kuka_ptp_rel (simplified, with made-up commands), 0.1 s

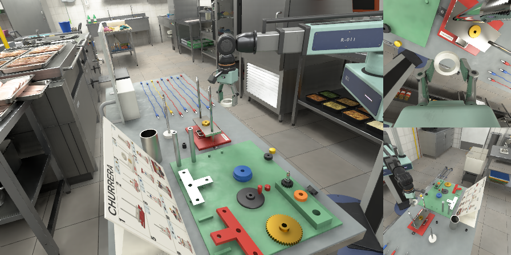R joints -5 91 58 58 0 -91 -55, 624 56 173, 0 0 -100, 87 -49 0, 58. Torso joints 703. Base. Camera 543 965 568, 23 -84 -49, -97 -21 -9

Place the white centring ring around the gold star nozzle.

PTP_REL {A1 0.12, A2 -0.19, A3 10.4, A4 10.4, A5 0.01, A6 0.19, A7 -0.12}
GRIP(47.7)
